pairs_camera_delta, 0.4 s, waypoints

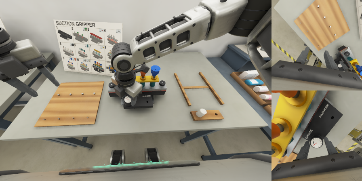R -33 39 409, 0 60 80, 76 52 -39, 50. L -286 -11 283, 0 61 79, 73 -54 41, 51. Base. Head -3 52. Camera 421, 0 -61 -79

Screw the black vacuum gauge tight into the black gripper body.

R: position x=+0 y=-1 z=+1 rotation rx=+0.1 ry=-14.8 rz=-19.2 | L: position x=+0 y=+0 z=+0 | base forward=+0 left=+0 turn_left=+0.0 | head pan=+0.0 tilt=-0.1
